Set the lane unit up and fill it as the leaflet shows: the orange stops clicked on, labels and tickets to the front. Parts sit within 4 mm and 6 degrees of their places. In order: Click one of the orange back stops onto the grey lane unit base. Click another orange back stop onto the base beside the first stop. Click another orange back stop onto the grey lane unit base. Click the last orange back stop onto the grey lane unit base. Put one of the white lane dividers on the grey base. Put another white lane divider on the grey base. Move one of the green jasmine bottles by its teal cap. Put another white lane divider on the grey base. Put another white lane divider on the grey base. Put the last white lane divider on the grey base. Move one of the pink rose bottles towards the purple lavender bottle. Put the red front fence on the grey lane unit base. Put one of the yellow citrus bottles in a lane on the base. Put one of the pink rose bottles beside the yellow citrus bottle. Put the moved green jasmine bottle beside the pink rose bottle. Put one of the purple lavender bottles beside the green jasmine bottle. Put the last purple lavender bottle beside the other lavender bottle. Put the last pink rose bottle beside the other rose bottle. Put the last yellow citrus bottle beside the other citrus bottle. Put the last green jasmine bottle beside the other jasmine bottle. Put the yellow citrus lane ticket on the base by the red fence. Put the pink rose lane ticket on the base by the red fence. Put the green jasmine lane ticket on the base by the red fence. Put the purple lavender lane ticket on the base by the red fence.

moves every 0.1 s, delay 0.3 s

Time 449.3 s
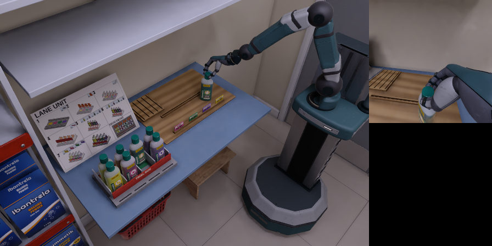C547 R528746570448580471451500587025t515526624i521565625m504567625e632646537

Rt500496500i500504500m500504500
Rt500490500i500512500m500511500
Ri500513500m500510500
Rt500494500i500509500m500507500
Rt500499500i500502500m500502500
hold
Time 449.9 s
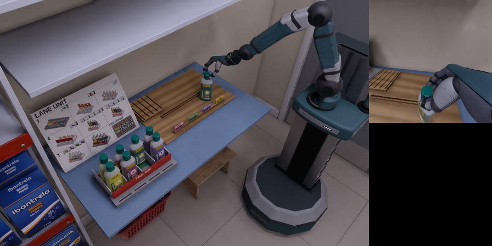C547 R528747570448580471451500587035t515521625i521570625m504571625e631646537

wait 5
R500494500
R500483500
R504474504505496496500
R512470512512489489500
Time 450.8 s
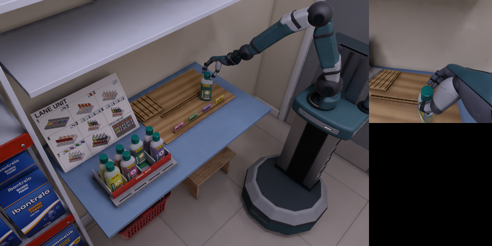C547 R528747570448580471451500587047t515516625i521578625m504578625e631646537

R522475522517486484500
R531484531517486482500
R535493533515488484500
R532496531512490486500
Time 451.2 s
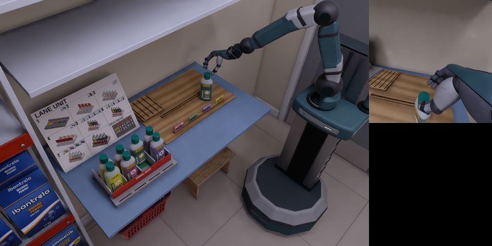C547 R531738572456586474445497584047t515516625i521578625m504578625e638644535

R523498522508493490500
R511498512504496495500
hold
hold
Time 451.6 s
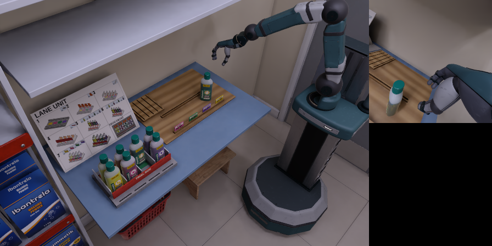C547 R544734585480597488430494572047t515516625i521578625m504578625e644642535

hold
B504500500
B515500500
B531500500
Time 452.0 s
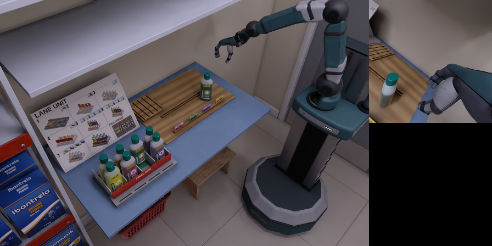C547 R547733588484598491428495569047t515516625i521578625m504578625e645642535

B546500500
R498501498 B555500500
B558500500
B556500500
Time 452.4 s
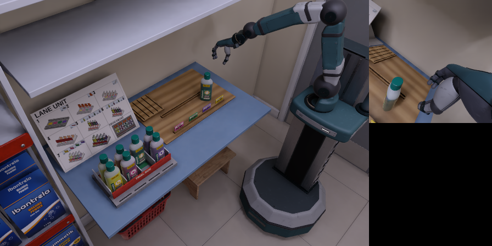C547 R542733583484598491428495569047t515516625i521578625m504578625e641642531

B548500500
B535500500
B518500500
hold
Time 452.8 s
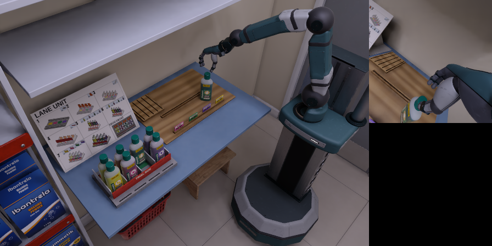C547 R524734566485598491428495569047t515516625i521578625m504578625e624642515

hold
hold
hold
hold
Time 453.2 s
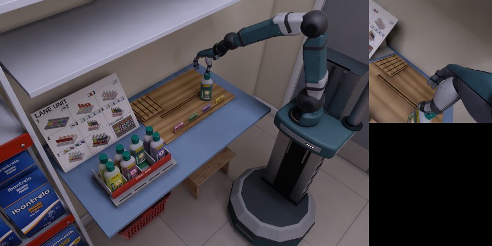C547 R519734562484598491428495569047t515516625i521578625m504578625e617642509

hold
hold
hold
R504495504500499498500
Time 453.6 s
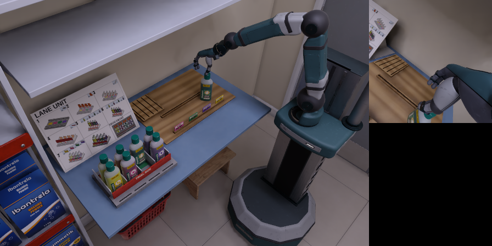C547 R519734562484598491428495569047t515516625i521578625m504578625e617642509

R509492510502498495500
R514500514505493492500
R517512515508489489500
R513517512507490491500
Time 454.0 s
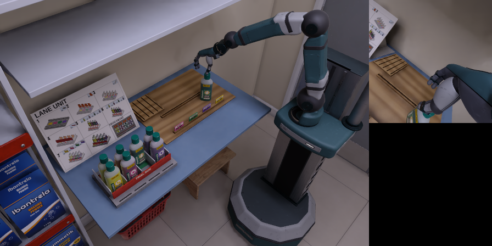C547 R520732563486599491427496568047t515516625i521578625m504578625e617642509

R508515507504494495500
R504508503
hold
hold
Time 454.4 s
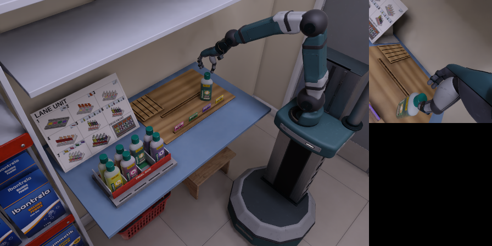C547 R526737568499600499419500558047t515516625i521578625m504578625e617642511

R500500500
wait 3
R500510501t500506500i500495500m500495500
R500519501
R500524501t500506500i500495500m500495500
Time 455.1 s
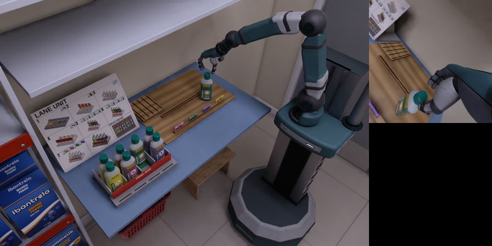C547 R527738569500600500418500558047t515516625i521578625m504578625e616642511

R500521501t500505500i500495500m500495500
R500513500t500505500i500495500m500495500
Rt500505500i500495500m500495500
R500500500t500501500i500495500m500495500
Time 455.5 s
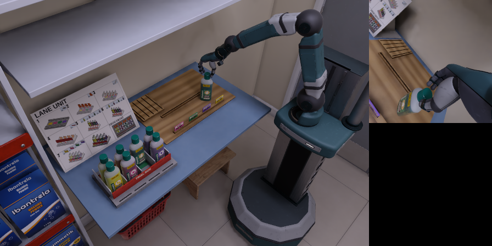C547 R527745569500600500418500558036t515521625i521573625m504573625e613643513

Ri500495500m500495500
Ri500497500m500494500
Rt500505499m500499499
Rt501513497i500495498m500498498
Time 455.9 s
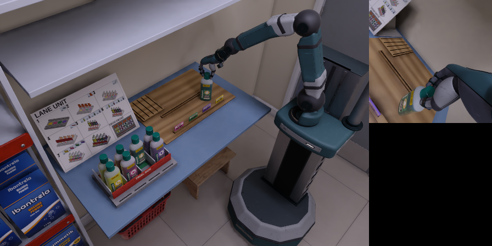C547 R527747569500600500418500558028t515524625i521567626m504567626e612644514

Rt501519495i499491497m500497498
Rt501519495i499489497m500494498
R500498500i499489497
R500489500
R499479498501499500500
R494474486501496500500
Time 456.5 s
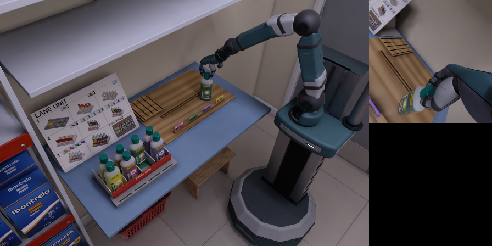C547 R527748569500600500418500558025t515526624i521566625m504566625e612644514

R487475472500493500500
R480475459500490500500
R476475452500489500500
R475475448500488500500
